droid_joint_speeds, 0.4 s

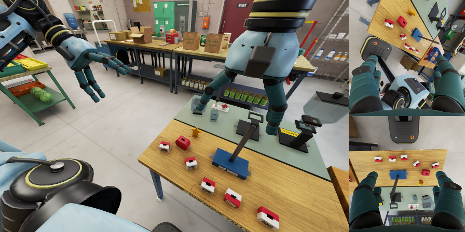R joints 143 7 -98 78 142 -100 -18, 347 38 1197, 0 0 -100, 0 100 0, 112, tips 19 -66 131, 19 66 131, -19 66 131, -19 -66 131. L joints 57 113 -26 101 -31 101 -41, 310 389 1183, 20 -61 -77, 51 -60 61, 112, tips 19 66 131, 19 -66 131, -19 -66 131, -19 66 131. Torso joints 636. Base. Camera 123 46 1344, 65 39 -66, 52 -86 0

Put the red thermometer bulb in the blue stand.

[0.00, 0.02, 0.00, 0.03, 0.00, 0.02, 0.01, 0.00, 0.000, 0.000, 0.000, 0.000, 0.000, 0.000, 0.000, 0.000, 0.000, 0.000, 0.000, 0.000, 0.68, -1.06, -0.79, -0.34, -0.21, -0.09, 1.03, 0.00, 0.000, 0.000, 0.000, 0.000, 0.000, 0.000, 0.000, 0.000, 0.000, 0.000, 0.000, 0.000, 0.005, 0.000, 0.000, 0.000]
